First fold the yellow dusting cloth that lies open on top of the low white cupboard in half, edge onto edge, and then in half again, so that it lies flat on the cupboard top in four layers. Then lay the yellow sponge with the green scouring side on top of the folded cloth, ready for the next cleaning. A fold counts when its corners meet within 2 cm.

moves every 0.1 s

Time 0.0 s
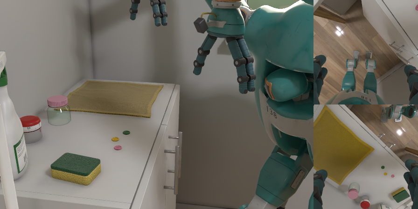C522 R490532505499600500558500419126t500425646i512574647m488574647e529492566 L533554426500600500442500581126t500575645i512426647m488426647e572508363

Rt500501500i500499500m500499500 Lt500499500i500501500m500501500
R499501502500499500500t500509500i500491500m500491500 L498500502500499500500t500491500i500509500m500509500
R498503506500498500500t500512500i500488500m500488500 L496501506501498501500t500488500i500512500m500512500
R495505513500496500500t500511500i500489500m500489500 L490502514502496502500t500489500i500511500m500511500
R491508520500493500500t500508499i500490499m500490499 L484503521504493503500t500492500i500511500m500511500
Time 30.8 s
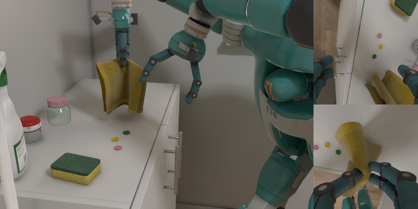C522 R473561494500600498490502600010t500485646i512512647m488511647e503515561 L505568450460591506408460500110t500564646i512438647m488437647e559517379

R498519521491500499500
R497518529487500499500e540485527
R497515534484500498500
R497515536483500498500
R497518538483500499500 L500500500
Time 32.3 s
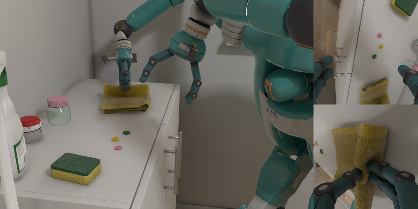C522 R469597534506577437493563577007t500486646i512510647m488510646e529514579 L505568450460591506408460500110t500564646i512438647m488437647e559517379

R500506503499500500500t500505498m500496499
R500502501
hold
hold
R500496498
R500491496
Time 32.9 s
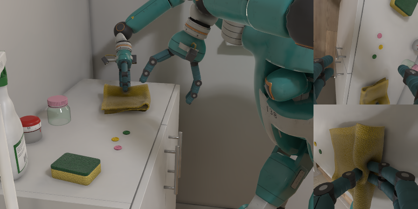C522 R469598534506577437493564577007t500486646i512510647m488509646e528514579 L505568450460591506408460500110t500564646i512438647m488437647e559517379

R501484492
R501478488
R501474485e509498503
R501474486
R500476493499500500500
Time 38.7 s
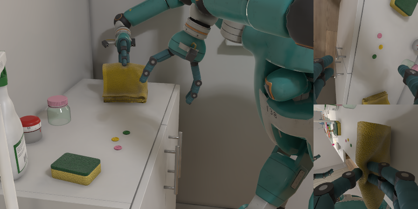C522 R467581549509554416495584554007t500486646i512510647m488510647e529519581 L505568450460591506408460500110t500564646i512438647m488437647e559517379

R499518521508500501500
R499519521510500501500
R498520519511500501500
R498520518512500501500
R499519515511499501500
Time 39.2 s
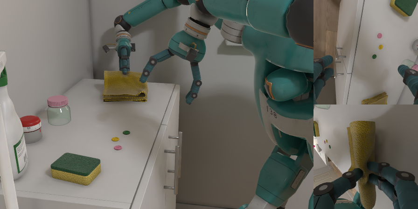C522 R466590559507567426494574567007t500487645i512510647m488510647e525519579 L505568450460591506408460500110t500564646i512438647m488437647e559517379

R499517513509500501500
R499517511507500501500e497503499
R499516510505500501500
R499514508504500500500
R500510506503500500500
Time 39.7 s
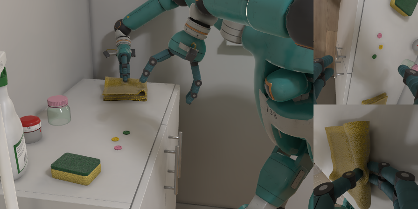C522 R466600565507576435493565576006t500487645i512511647m488510647e522520578 L505568450460591506408460500110t500564646i512438647m488437647e558517379

R500506504
hold
hold
hold
R500497500t500503499i500498499m500497499
R500495500t500499499i500502499m500502499
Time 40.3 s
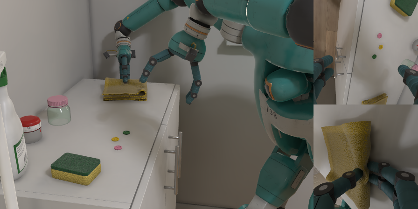C522 R466601566507576436493564576007t500487645i512511647m488510647e522520577 L505568450460591506408460500110t500564646i512438647m488437647e559517379

Rt500494500i500507500m500508500
R500499500t500497501i500504500m500505500
R500498502501500500500t500489501i500512500m500512500
R500496504502500500500t500483500i500517500m500517500
R500494505502500501500i500516500
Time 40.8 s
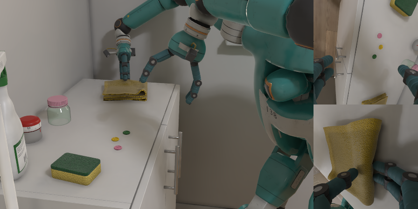C522 R466599567507577437492563577031t500475646i512523647m488523647e523519578 L505568450460591506408460500110t500564646i512438647m488437647e558517379

R499493505502500501500t500500499i500501500m500501500
R499489505503500500500t500497500i500504500m500504500
R499484503505501500500t500489500i500511500m500511500
R500474499507501501500t500479500i500521500m500521500
R501466493509501501500t500480500i500520500m500520500
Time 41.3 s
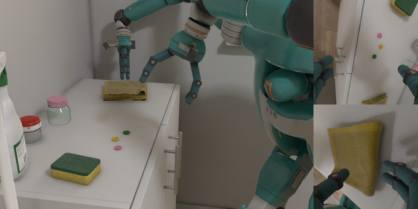C522 R466591569505582443492557582063t500460646i512539647m488539647e528516579 L505568450460591506408460500110t500564646i512438647m488437647e558517379

R501466485509502501500m500513499
R501472480508504500500
R501481482505503500500
R501488488503502500500
hold
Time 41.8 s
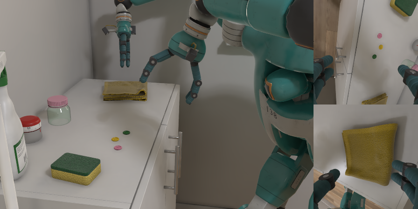C522 R466578561502589455496545589088t500447646i512552647m488552647e537508580 L505568450460591506408460500110t500564646i512438647m488437647e558517379

hold
R500500500
hold
R500500499 L501500499
R499500495 L504500497
R499500489501501500500 L509500494
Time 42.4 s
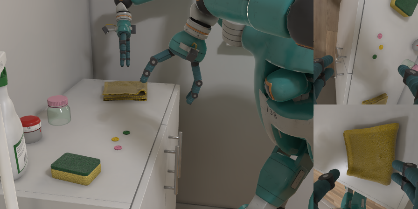C522 R466578561502589455496546589088t500447646i512552647m488552646e537508580 L505568450460591506408460500110t500564646i512438647m488437647e559517378

R498501478502502501500 L515500489
R497500468502502501500 L519500485
R496500457502503501500 L521500483
R495501450503504501500 L521500484
R495501446503504501500 L517500487
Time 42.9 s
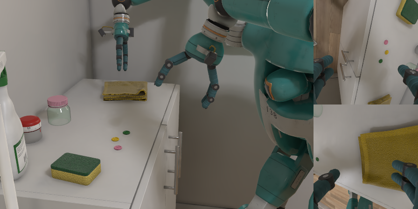C522 R465578542499591459500541591088t500447646i512552647m488552646e536505578 L515568443460591506409460500110t500564646i512438647m488437647e564517369

R495500445502504501500 L511500491
R495500445502504500500 L505500496
R495501445503505500500e477505492 L502500499
R495501445503505501500
R495500444503504501500
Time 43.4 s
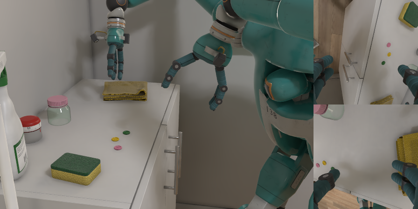C522 R462578515495593464506537593088t500447646i512552647m488552646e525506574 L519568440460591506408460500110t500564646i512438647m488437647e566517366

R495501445503504501500
R495501445503505501500
R495501445503505501500
R495501444502504501500
R495500444502504501500
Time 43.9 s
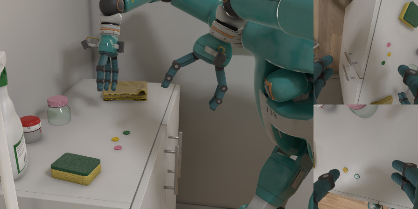C522 R459579483491595470514531594088t500447646i512552647m488552646e504516563 L519568440460591506408460500110t500564646i512438647m488437647e566517366

R495500445503505501500
R495501445503505501500e463523454
R495501445503504501500e468518451
R495500445503504501500e472515446
R496501445503504501500
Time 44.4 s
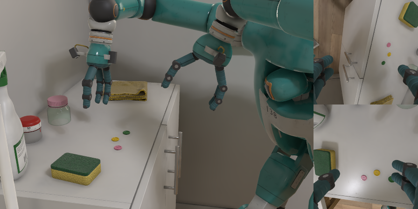C522 R457579454488596477521526594088t500447646i512552647m488552646e486528538 L519568440460591506408460500110t500564646i512438647m488437647e566517366

R496501445503504501500
R495501445503504502500
R495501445503504502500
R495500447503504501500
R496501454503504501500
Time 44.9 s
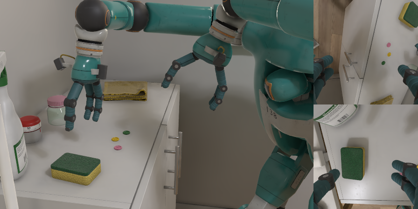C522 R454579427486597483527521594088t500447646i512552647m488552646e480533506 L518568440460591506408460500110t500564646i512438647m488437647e566517366

R497501463502503502500
R498500475501502501500 L500500500
R498499485
R499500493500501501500
hold
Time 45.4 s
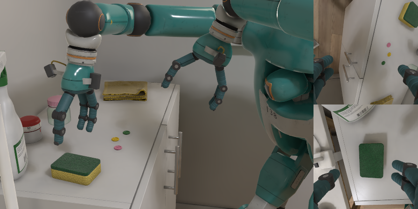C522 R453579412484598487531518593088t500447646i512552647m488552646e482533491 L518568440460591506408460500110t500564646i512438647m488437647e566517366

hold
hold
R500503500501500499500t500502500i500498500m500498500
R500508500503500498500t500505500i500499500m500497500
R500515500506501498500t500502500i500498500m500499500
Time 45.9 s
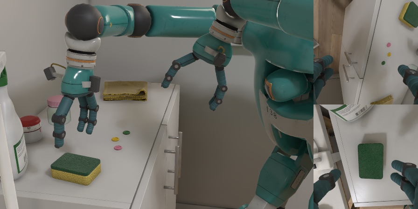C522 R453582412485598489532515594084t500450646i512551647m488550646e482533490 L518568440460591506408460500110t500564646i512438647m488437647e566517366

R500522500509501497500t500503500i500499500m500498500
R499527500510501496500
R499529499509501496500t500499500m500500501
R500530500506501498500m500501500
R500528500
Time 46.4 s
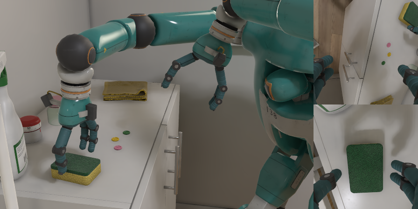C522 R453597412491600504534499594084t500450646i512550647m488550647e485539480 L518568440460591506408460500110t500564646i512438647m488437647e566517366

R500522501
R500514500
R500506500
hold
hold
Rt500504500i500497500m500496500
